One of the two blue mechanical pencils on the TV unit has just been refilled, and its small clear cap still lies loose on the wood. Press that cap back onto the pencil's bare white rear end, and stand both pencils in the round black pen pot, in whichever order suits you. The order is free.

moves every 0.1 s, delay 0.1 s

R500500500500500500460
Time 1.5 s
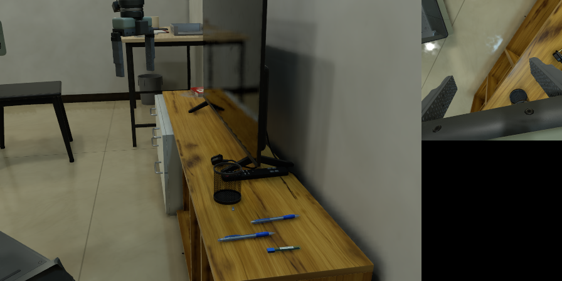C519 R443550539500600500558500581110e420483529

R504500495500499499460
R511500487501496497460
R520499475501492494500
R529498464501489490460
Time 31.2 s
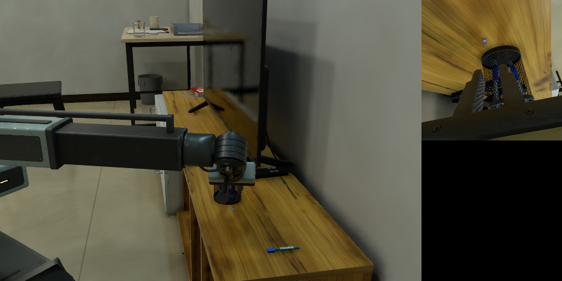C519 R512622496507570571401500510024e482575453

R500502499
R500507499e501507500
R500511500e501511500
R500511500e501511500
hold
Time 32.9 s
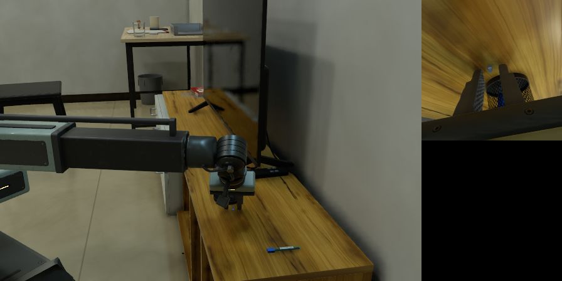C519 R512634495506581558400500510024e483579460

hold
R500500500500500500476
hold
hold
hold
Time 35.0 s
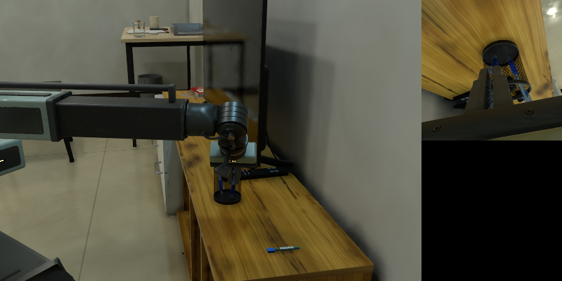C519 R512612495506581559400500510006e484557460

R499475500e499479500
R499475500e499479500
R500476500e500479500
R501480500e500479503
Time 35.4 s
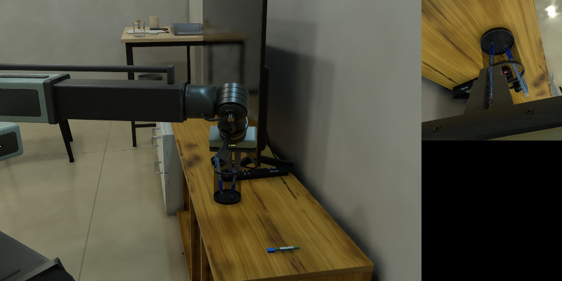C519 R512602495506581559400500510006e483547460

R500487500e500485503
Re499494501
R500500500
hold
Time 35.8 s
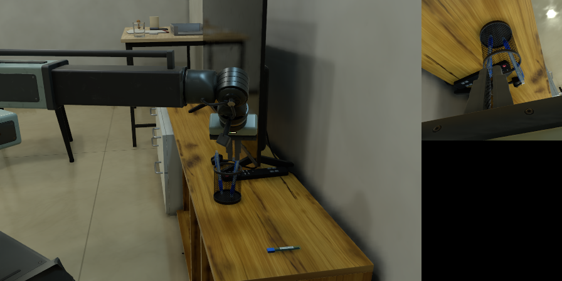C519 R512598495506582557400500510006e483543460

hold
R499500502500503499500
R499500503499506498500
R498500505499509497500
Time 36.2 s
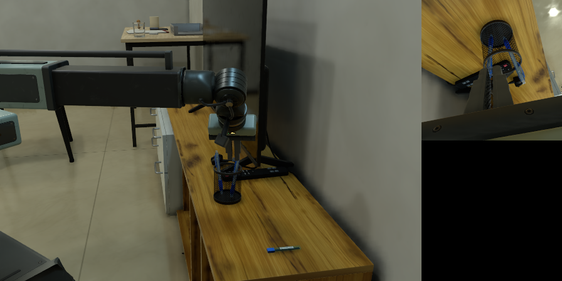C519 R512598496510582557401502514006e481543461

R497499507499512496500
R495498509499515495500
R494498510499516495500
R493496513500516495500
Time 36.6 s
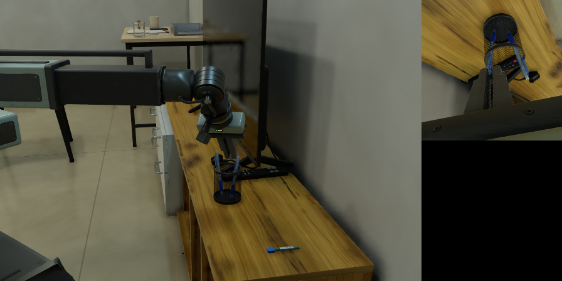C519 R510597500527581552407508535006e467543468

R492495516500516495500
R490496520500514495500
R488496524500511496500
R488499523500507499500
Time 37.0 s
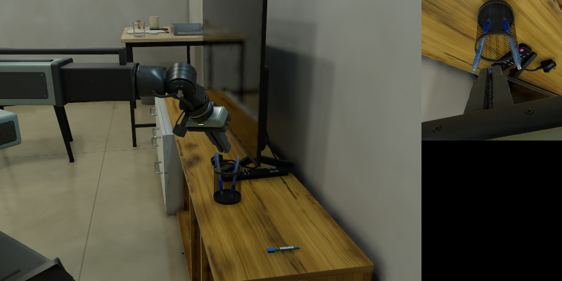C519 R506596507542579545416514552006e455543476

R489501519499503501500
R492504515498500502500
R495504510
R498502505
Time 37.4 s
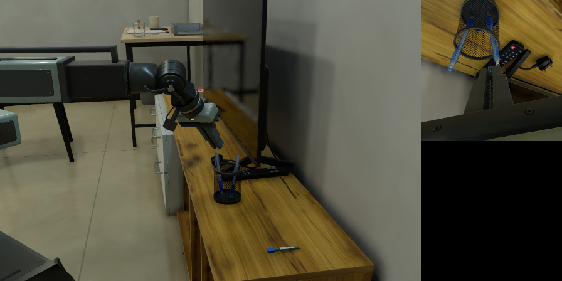C519 R502597516543580542418514556006e449543487

R499500501500500501500
hold
hold
R499500501
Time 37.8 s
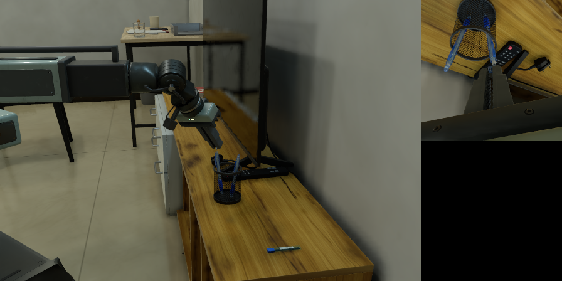C519 R502597516542581542418514556006e449543487

R499500503
R499500504
R499500503
hold
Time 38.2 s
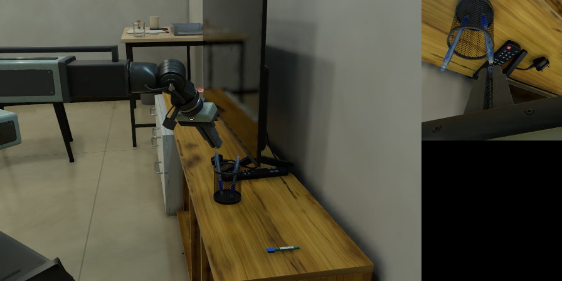C519 R501597517542581542418514556006e448543488

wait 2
R500503500e500503501
R500507500e500507501
R500507500e500507501
hold
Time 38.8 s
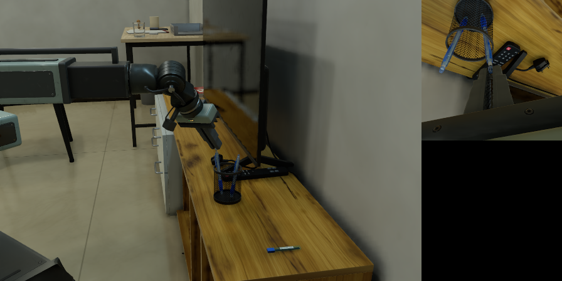C519 R501599518542581542418514556006e448545488

hold
R501500499
R503500499501500502500
R504500498503500503500
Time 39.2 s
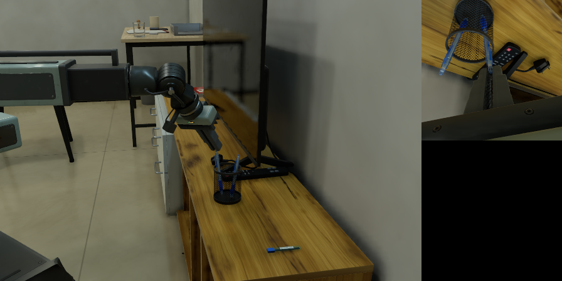C519 R502599517541581543418513556006e449545488

R505500496503500503500
R505500496503500503500
R504500497503500503500
R504500498502500503500
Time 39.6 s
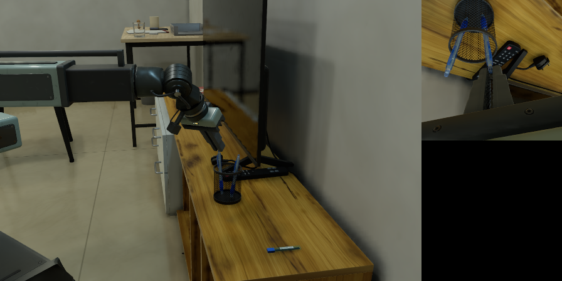C519 R503599516538580546418507556006e452545485

R503500499501500502500
hold
hold
hold
R500503500
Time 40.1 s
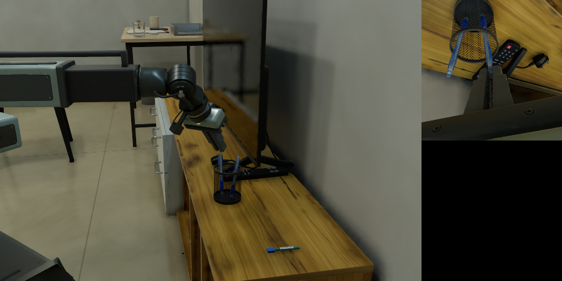C519 R504599515537580547417505556006e455545484

R500506500e501506499
R500507500e501507499
R501504500500500500500
R501503499
